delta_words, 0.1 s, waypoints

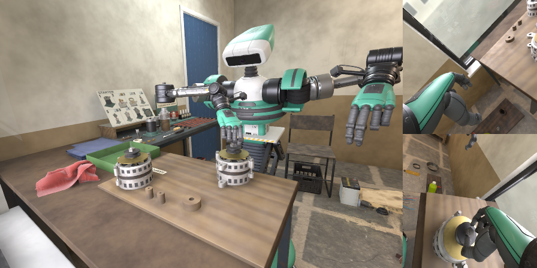R 109 227 674, 0 100 2, 30 2 -95, 17, tips 17 25 107, 17 69 108, 7 44 74, -10 41 66, -21 39 59. L 399 150 476, 0 100 -1, 73 1 68, 68, tips 15 -5 124, 24 -88 125, 6 -88 125, -10 -40 66, -21 -39 59. Base. Camera 371, -1 25 97, 100 5 0

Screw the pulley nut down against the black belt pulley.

R right 0 tipnear 1 ccw 25 tipright 1 close 1i500500500m500499500r500500500l500500500 L down 1 tipaway 0 open 1t500501500i499499500m500500500r500500500l500500500 B500501500
